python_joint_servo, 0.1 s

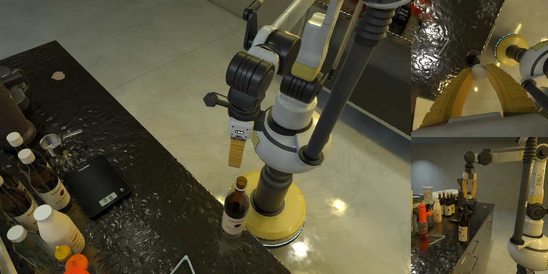R joints -58 4 97 0 90 -111, 275 396 347, 0 -1 -100, -18 -98 1, 28. Torso joints 131. Camera 340 860 958, 2 -65 -76, -100 -6 2
arm.servo_j([-1.021, 0.066, 1.701, -0.006, 1.578, -1.939])
arm.gripper.move(0.028)
torso.move(0.131)

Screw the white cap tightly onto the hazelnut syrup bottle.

arm.servo_j([-1.096, 0.093, 1.692, 0.003, 1.576, -2.008])
arm.gripper.move(0.019)
